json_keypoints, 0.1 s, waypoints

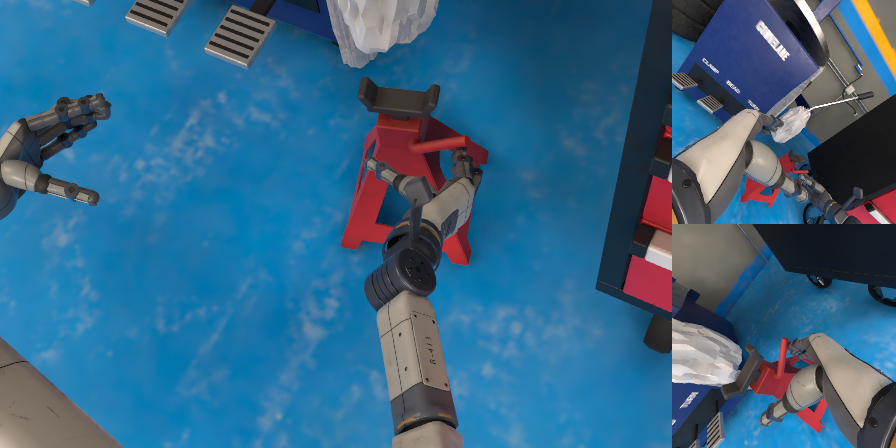R 624 61 259, 55 76 -34, 67 -65 -36, 96, tips 15 -12 123, 21 107 124, 4 106 125, -13 107 122, -28 104 102. L 411 344 422, 49 -87 -6, -87 -49 -3, 96, tips 15 12 123, 21 -106 124, 4 -106 125, -13 -107 122, -28 -104 102. Camera 83 -305 1441, 32 31 -89, 47 -87 -14
{"right": {"points": [557.3, -30.2, 300.4, 584.8, 98.7, 280.1, 662.6, 23.3, 238.5], "thumb": [15.0, -12.1, 123.1], "index": [21.1, 107.0, 123.7], "middle": [4.0, 106.3, 125.3], "ring": [-12.5, 106.7, 121.6], "little": [-28.1, 104.4, 102.2]}, "left": {"points": [352.3, 448.0, 429.6, 360.9, 315.3, 420.3, 461.8, 372.3, 424.2], "thumb": [15.0, 12.0, 123.1], "index": [21.1, -105.6, 124.2], "middle": [4.0, -106.2, 125.3], "ring": [-12.6, -106.9, 121.5], "little": [-28.1, -104.4, 102.2]}}

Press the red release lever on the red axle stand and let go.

{"right": {"points": [558.0, -27.4, 308.4, 585.5, 101.4, 287.8, 663.5, 26.0, 246.8], "thumb": [14.9, -12.0, 123.1], "index": [24.5, 107.1, 124.1]}, "left": {"points": [352.2, 447.8, 430.0, 360.8, 315.1, 420.8, 461.8, 372.0, 424.7]}}
